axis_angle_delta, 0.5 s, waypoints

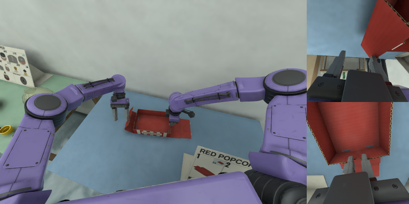R 431 -166 66, 1 0 -100, 97 -25 1, 21. L 475 131 104, -66 6 -74, -26 -95 15, 62. Base. Head -8 52. Camera 121 -9 686, 61 -9 -79, -14 -99 0

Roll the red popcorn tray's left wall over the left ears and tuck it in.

right position: 0.1 -0.2 -0.9; rotation: -0.11 0.98 -0.19 0.4; gripper: 2.4
left position: -1.7 -7.0 -2.5; rotation: 0.97 -0.24 0.02 7.8; gripper: 6.2
base: 0.0 0.0 0.0
head: 0.1 -0.1
